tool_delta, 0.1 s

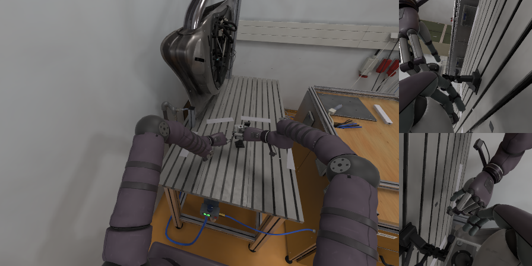R 266 656 723, -7 49 87, -100 -1 -7, 100, tips 15 -15 140, 24 99 141, 7 100 140, -9 32 70, -22 32 63. L 128 743 733, 15 70 70, -97 23 -3, 19, tips 15 -17 121, 15 -67 122, 6 -35 80, -9 -32 70, -22 -32 63. Camera 785, 0 67 74, 100 0 0

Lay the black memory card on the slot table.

R503493458500500500501t500500500i500500500m500500501r500500499l500500500 L490514448498496501501t501500499i500500500m500500500r500500500l500500500
